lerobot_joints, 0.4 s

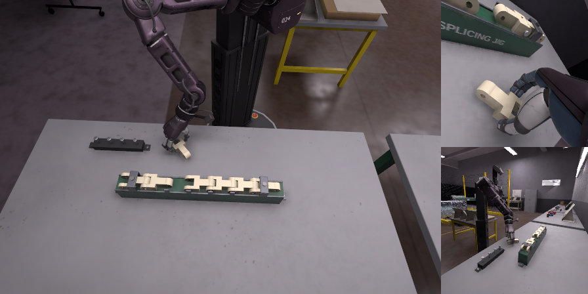R joints 61 110 -114 122 26 -62 134, 172 -526 29, 0 0 -100, 4 -100 0, 48, tips 13 9 104, 20 69 105, 5 70 105, -8 34 56, -18 33 50. Torso joints 719. Base. Camera 596 -697 739, -39 34 -86, 62 79 3
{"j1.pos": 61.2, "j2.pos": 110.5, "j3.pos": -114.5, "j4.pos": 122.3, "j5.pos": 25.5, "j6.pos": -61.9, "j7.pos": 134.2, "grip.pos": 59, "thumb_x.pos": 12.9, "thumb_y.pos": 9.1, "thumb_z.pos": 104.3, "index_x.pos": 20.2, "index_y.pos": 69.5, "index_z.pos": 105.2, "middle_x.pos": 5.4, "middle_y.pos": 69.6, "middle_z.pos": 105.1, "ring_x.pos": -8.2, "ring_y.pos": 34.2, "ring_z.pos": 55.6, "little_x.pos": -18.0, "little_y.pos": 33.0, "little_z.pos": 50.3, "t1.pos": 719.5, "forward.pos": 0.0, "left.pos": 0.0, "turn_left.pos": 0.0}

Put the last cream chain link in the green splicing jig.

{"j1.pos": 61.2, "j2.pos": 109.9, "j3.pos": -115.1, "j4.pos": 122.0, "j5.pos": 25.0, "j6.pos": -61.8, "j7.pos": 135.0, "grip.pos": 31, "thumb_x.pos": 12.9, "thumb_y.pos": 16.1, "thumb_z.pos": 103.9, "index_x.pos": 19.2, "index_y.pos": 63.8, "index_z.pos": 104.8, "middle_x.pos": 5.4, "middle_y.pos": 62.9, "middle_z.pos": 105.1, "ring_x.pos": -8.2, "ring_y.pos": 34.2, "ring_z.pos": 55.1, "little_x.pos": -17.9, "little_y.pos": 33.1, "little_z.pos": 50.3, "t1.pos": 719.5, "forward.pos": 0.1, "left.pos": 0.1, "turn_left.pos": 0.0}
